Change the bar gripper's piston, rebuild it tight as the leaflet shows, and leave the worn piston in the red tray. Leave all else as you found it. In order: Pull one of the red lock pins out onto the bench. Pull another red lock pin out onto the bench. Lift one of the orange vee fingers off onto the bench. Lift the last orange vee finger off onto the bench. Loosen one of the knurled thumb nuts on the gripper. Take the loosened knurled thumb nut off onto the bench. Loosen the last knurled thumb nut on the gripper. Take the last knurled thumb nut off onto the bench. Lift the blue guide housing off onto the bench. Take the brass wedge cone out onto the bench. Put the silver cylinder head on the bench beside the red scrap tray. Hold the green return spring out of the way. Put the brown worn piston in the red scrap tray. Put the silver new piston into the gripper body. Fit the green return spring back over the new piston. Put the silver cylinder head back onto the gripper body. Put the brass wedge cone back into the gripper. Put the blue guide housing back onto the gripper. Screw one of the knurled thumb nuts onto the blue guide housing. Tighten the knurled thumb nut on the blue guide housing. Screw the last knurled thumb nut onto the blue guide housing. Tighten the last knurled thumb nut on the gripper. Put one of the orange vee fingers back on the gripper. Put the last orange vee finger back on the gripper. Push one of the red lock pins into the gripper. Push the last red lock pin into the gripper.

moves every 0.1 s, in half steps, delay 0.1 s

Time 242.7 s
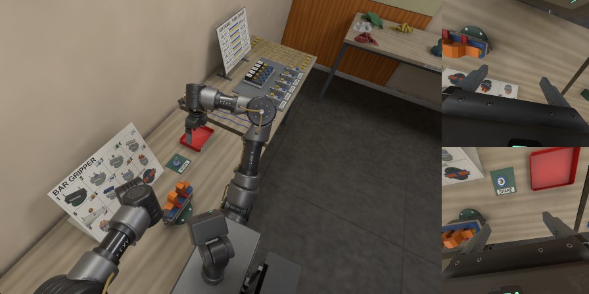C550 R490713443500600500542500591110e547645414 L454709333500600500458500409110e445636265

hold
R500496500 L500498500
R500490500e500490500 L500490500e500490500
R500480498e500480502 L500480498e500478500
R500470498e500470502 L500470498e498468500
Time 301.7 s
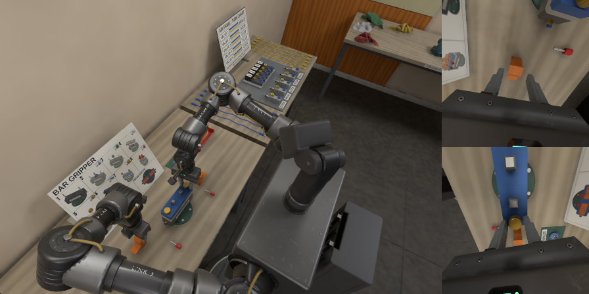C550 R483740393500600500410500544034e513646440 L442750340500600500588500452048e430647290

R500500498500618500500e498492494
R500500500500612500484
R500500500500580500500
R500500502500540500500
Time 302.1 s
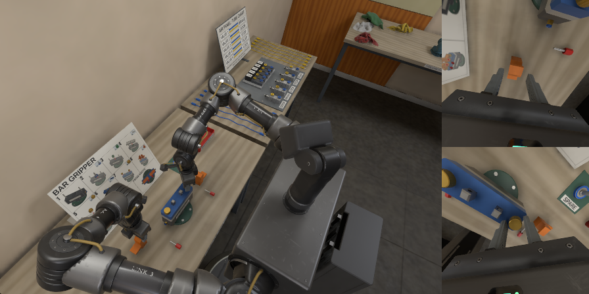C550 R483740392500600500476500597034e513646439 L442750340500600500588500452048e430647290

R500500500500514500500
R500500500500504500500
hold
R500500502
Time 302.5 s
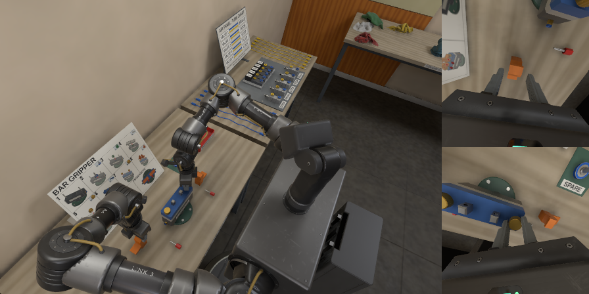C550 R483741393500600500494500600025e513647440 L442750340500600500588500452048e430647290

R500500500500500500490
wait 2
R500498500500450500500
R500498500500400500500e500482494
R500498500500382500500
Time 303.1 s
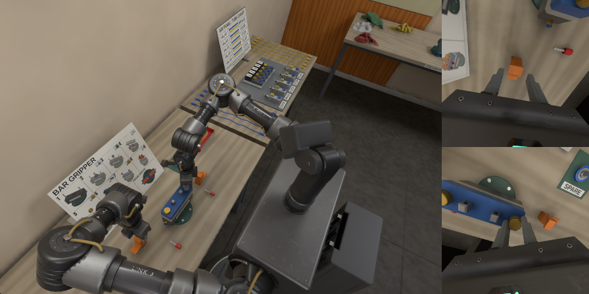C550 R483741393500600500480500598025e513647440 L442750340500600500588500452048e430647290

R500498500500378500500
R500498500500376500500e497482490
R500498500500378500500
R500498500500380500500e499476492
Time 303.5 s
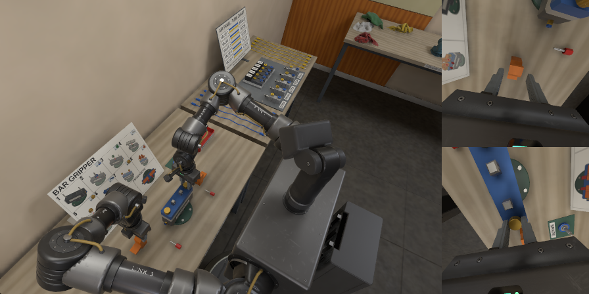C550 R483740393500600500411500546025e513643438 L442750340500600500588500452048e430647290

R500498500500380500500
R500498500500378500500
R502498500500380500500
R502498500500380500500e499478490
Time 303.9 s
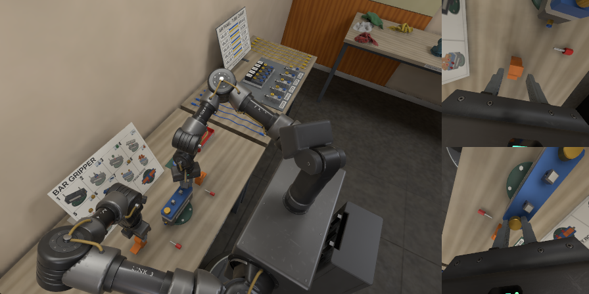C550 R483740393500600500409500459025e512639436 L442750340500600500588500452048e430647290

R502498500500378500500
R502498500500378500500
R502498502500380500500e499478488
R502498502500380500500
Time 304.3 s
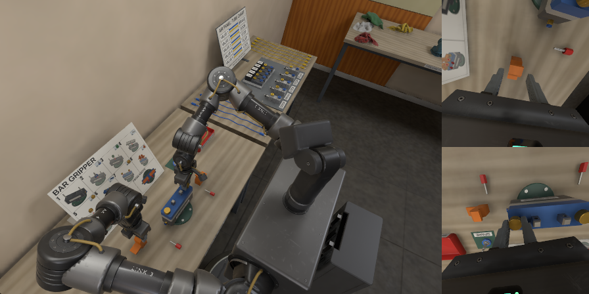C550 R483740393500600500475500403025e512636434 L442750340500600500588500452048e430647290

R502498502500380500500
R502498502500378500500e501478490
R502498502500380500500
R502498502500382500500
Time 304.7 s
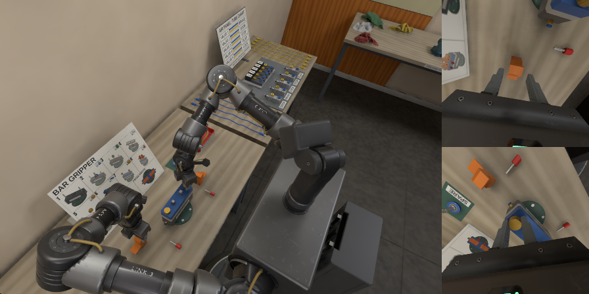C550 R483740392500600500560500420025e512631431 L442750340500600500588500452048e430647290

R502498502500378500500e502498502
R502498502500380500500
R502498502500378500500
R502498502500378500500e500500502
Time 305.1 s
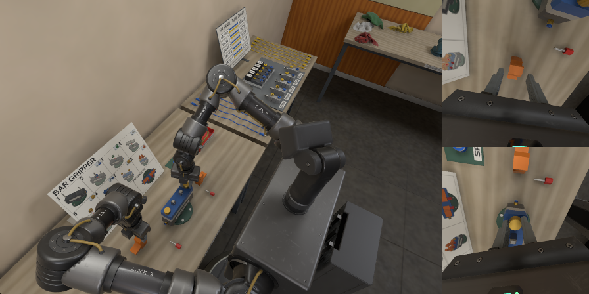C550 R483740392500600500600500496025e512630430 L442750340500600500588500452048e430647290

R502498502500384500500
R500498502500416500500
R500500502500454500510
R500500502500488500509
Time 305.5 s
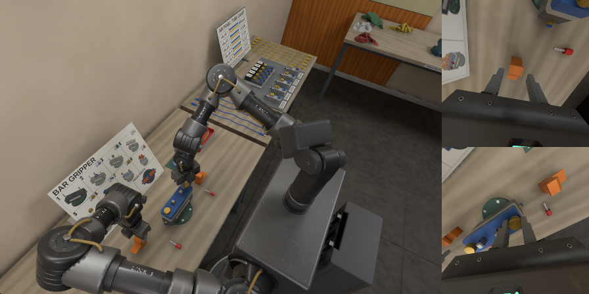C550 R483740392500600500573500568025e511629429 L442750340500600500588500452048e430647290

R500500502500516500500
R500500500500560500500 L500500500
R500500500500598500500
R500500500500614500500
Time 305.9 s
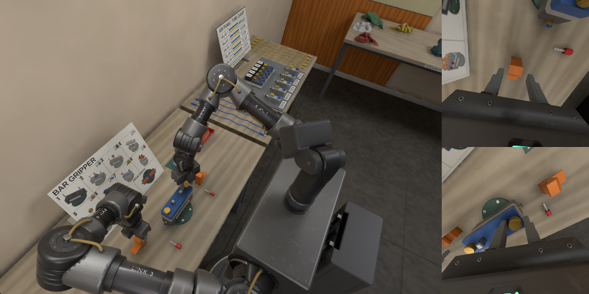C550 R483740393500600500581500558034e512630430 L442750340500600500588500452048e430647290

R500500500500618500500e503516512
R500498498500622500500
R502500498500620500500
R500500500500620500500
